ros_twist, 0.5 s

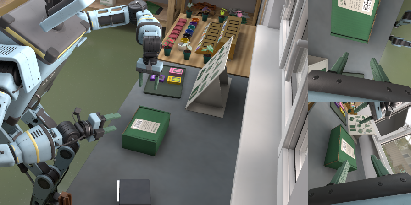R 451 -155 163, 59 79 -15, 25 0 97, 60. L 505 143 180, 1 0 -100, -100 2 -1, 60. Base. Camera 862 -1343 1108, -18 81 -55, 96 26 8

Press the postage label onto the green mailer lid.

right_twist: {linear: {x: 0.000, y: 0.000, z: 0.000}, angular: {x: 0.00, y: 0.00, z: 0.00}}
right_gripper: {position: 0.060}
left_twist: {linear: {x: -0.003, y: 0.054, z: 0.020}, angular: {x: 0.00, y: 0.00, z: 0.00}}
left_gripper: {position: 0.060}
cmd_vel: {linear: {x: 0.000, y: 0.000}, angular: {z: 0.000}}
